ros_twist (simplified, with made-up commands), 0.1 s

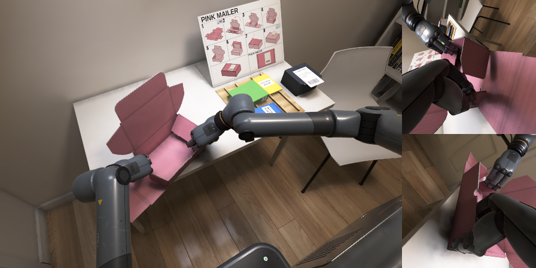R 560 14 827, 40 0 -91, -3 100 -2, 37, tips 28 16 124, 26 69 125, 6 70 125, -13 40 62. L 565 244 827, 54 -1 -84, 2 100 0, 0, tips 17 -39 123, 24 -52 124, 6 -53 124, -13 -53 120. Base. Camera 167 226 1501, 52 -28 -81, -48 -88 0

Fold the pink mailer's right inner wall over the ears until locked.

right_twist: {linear: {x: -0.074, y: 0.025, z: -0.001}, angular: {x: -0.01, y: 0.03, z: -0.37}}
right_gripper: {position: 0.022}
right_thumb: {thumb_x: 0.000, thumb_y: 0.000, thumb_z: 0.000}
right_index: {index_x: 0.000, index_y: 0.000, index_z: 0.000}
right_middle: {middle_x: 0.000, middle_y: 0.000, middle_z: 0.000}
right_ring: {ring_x: 0.000, ring_y: 0.000, ring_z: 0.000}
left_twist: {linear: {x: 0.000, y: 0.000, z: 0.000}, angular: {x: 0.00, y: 0.00, z: 0.00}}
left_gripper: {position: 0.000}
left_thumb: {thumb_x: 0.000, thumb_y: 0.000, thumb_z: 0.000}
left_index: {index_x: 0.000, index_y: 0.000, index_z: 0.000}
left_middle: {middle_x: 0.000, middle_y: 0.000, middle_z: 0.000}
left_ring: {ring_x: 0.000, ring_y: 0.000, ring_z: 0.000}
cmd_vel: {linear: {x: 0.000, y: 0.000}, angular: {z: 0.00}}
